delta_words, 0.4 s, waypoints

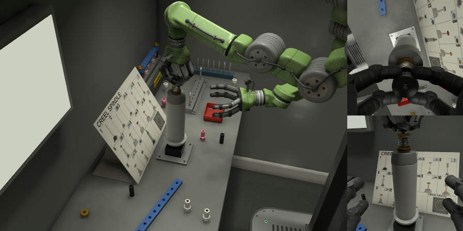R 162 782 1110, -100 9 1, 1 0 100, 112, tips 18 -64 146, 18 64 147, -18 64 147, -18 -64 146. L 17 699 1109, 0 100 0, -83 0 56, 10, tips 18 14 130, 18 -12 130, -18 -11 129, -18 11 129. Base. Camera 1812, 1 61 79, 100 -1 0

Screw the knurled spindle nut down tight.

R right 0 tipaway 0 close 1t500501500i500500500m500501500r500500500 L left 1 up 1 near 1 cw 51 close 10t500496498i500508497m500504498r500495497 B500500500
